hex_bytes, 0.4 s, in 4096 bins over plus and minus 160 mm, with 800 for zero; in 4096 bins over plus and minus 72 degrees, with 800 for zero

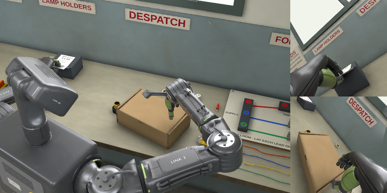R 93 961 1055, 3 100 5, -1 -5 100, 44, tips 15 17 125, 21 76 125, 4 76 125, -12 77 122, -27 79 109. L -416 1031 1439, 26 61 75, -21 79 -58, 1, tips 15 -40 124, 21 -55 125, 4 -56 125, -13 -53 122, -28 -53 109. Base. Camera 1114, 0 64 76, 100 0 0

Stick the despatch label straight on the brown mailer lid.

74C8067D086880D78E8B480080080080080080080080080080080080080080080080776F7958288027FBFE78017F47F37FC8147FC7FC8127FA800800800801810800800800800
